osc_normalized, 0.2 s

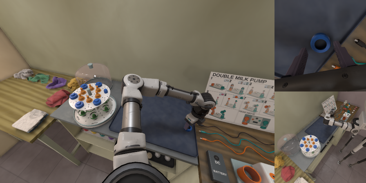R 580 -341 46, 0 0 -100, 45 -90 0, 57. Base. Camera 254 -2 626, 75 -2 -66, -3 -100 0

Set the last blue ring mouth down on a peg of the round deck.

[0.003, 0.002, -0.003, 0.000, 0.000, -0.014, -0.04, 0.000, 0.000, 0.000]
